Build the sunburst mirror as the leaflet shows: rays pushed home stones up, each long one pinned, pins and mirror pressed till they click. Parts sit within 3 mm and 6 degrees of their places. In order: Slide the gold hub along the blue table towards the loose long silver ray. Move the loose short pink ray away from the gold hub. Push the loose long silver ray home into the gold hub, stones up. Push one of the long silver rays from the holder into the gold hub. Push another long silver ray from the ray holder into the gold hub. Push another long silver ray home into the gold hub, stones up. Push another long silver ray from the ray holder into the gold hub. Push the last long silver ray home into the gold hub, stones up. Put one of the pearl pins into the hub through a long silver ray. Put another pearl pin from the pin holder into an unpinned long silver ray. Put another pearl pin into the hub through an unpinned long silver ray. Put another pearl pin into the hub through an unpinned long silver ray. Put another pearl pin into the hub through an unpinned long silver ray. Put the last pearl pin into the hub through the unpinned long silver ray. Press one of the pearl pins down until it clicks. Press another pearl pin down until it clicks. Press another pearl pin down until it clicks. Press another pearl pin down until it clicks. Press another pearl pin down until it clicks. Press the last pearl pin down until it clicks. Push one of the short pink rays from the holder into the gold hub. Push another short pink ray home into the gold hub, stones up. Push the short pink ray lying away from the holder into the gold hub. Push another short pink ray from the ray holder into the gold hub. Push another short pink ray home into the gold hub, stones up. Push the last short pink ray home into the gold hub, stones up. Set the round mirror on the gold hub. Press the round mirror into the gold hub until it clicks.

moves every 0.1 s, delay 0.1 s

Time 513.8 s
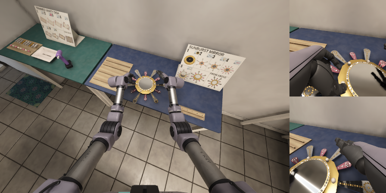C566 R528678369439579504515507599029t558602576i530641600m505650605r481639604l457616592e547631262 L479677370559581502513493401022t515479624i523428626m505457574r489460566l473463559e457631264 E500566

Rt488473512i493431527m500412500r507429514l508462514
Rt476461507i492422514m500412467r508404480l515428496
Rt468457496i495449501m500446452r506427453l514431470
Rt476470495i498477497r502472454l507462460
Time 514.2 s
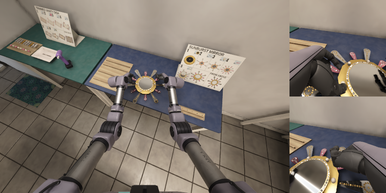C566 R528678369439579504515507599000t547576588i523575629m505560609r487568614l466575603e547631262 L479677370559581502513493401022t515479624i523428626m505457574r489460566l473463559e457631264 E500566

Rt488485495i499493498
Rm500499494r500500492
R501500500500499499500t497497497i500495499m500500496l500500495 L499500499
R504500501502497496500i500498500l500500496 L494499495501501502500
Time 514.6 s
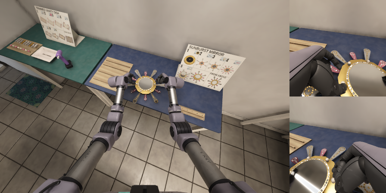C566 R528678369439579504515507599000t524547582i521551625m505543577r489540568l473537564e547631262 L479677370559581502513493401022t515479624i523428626m505457574r489460566l473463559e457631264 E500566

R508499502505494492500i500497499 L487497489501503504500
R513499503510488486500t499499500 L475494478502504507500
R519499505516482480500 L464490470503506510500
R522500504519480478500 L458490463503507512500
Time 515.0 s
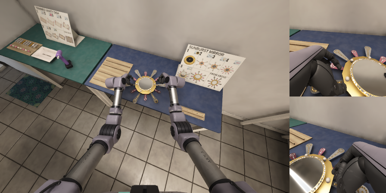C566 R532678370449586505505497600000t521544580i520546624m505543574r489540566l473537560e548631263 L473676365554584502509496401022t515479624i523428626m505457574r489460566l473463559e455635259 E500566

R523500504521480478500 L456489462503508513500
R522501503521481481500 L456489461503508513500
R520501502520482484500i500502501 L455488461504508513500
R515501501515487489500 L455489460504508513500
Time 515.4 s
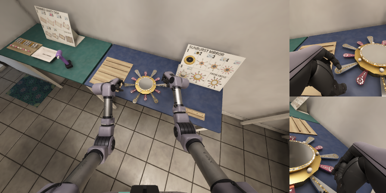C566 R542678373474594521471471591000t521544580i520545624m505543574r489540566l473537560e553633261 L453671349537593502499503400022t515479624i523428626m505457574r489460566l473463559e445644245 E500566

R509501501510492494500 L455490461504508512500
L454489461505508512500
L455489461505508512500
R500500500 L456490462505507511500
